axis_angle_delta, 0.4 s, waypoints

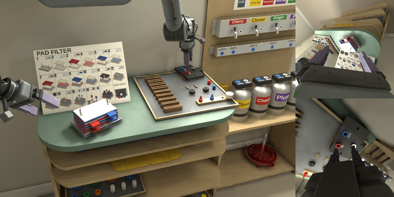R 487 -471 103, 2 -7 -100, 84 -54 5, 40. L -139 176 244, 41 -54 -73, 35 84 -43, 94. Base. Camera -954 -77 735, 85 -9 -51, -12 -99 -1

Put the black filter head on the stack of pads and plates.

right position: 1.9 -4.0 -2.9; rotation: 0.50 0.08 -0.86 8.0
left position: 0.0 0.0 0.0
base: 0.0 0.0 0.0
